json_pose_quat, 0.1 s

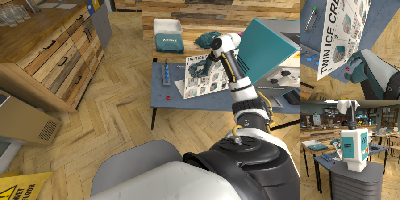R 483 -467 933, 40 67 -62, -27 -56 -78, 32, tips 15 24 125, 23 70 126, 6 70 126, -10 40 66, -21 39 60. Base. Head -20 52. Camera 104 -32 1364, 51 -21 -84, -34 -94 3
{"arm": {"position": [0.483, -0.467, 0.933], "rotation": [0.416, -0.875, 0.212, -0.126], "gripper": 0.032, "thumb": [0.015, 0.024, 0.125], "index": [0.023, 0.070, 0.126], "middle": [0.006, 0.070, 0.126], "ring": [-0.010, 0.040, 0.066], "little": [-0.021, 0.039, 0.060]}, "base": [0.000, 0.000, 0.000], "head": [-0.349, 0.902]}

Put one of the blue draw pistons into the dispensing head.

{"arm": {"position": [0.486, -0.448, 0.934], "rotation": [0.400, -0.889, 0.181, -0.130], "thumb": [0.015, 0.023, 0.125], "ring": [-0.010, 0.040, 0.067]}}
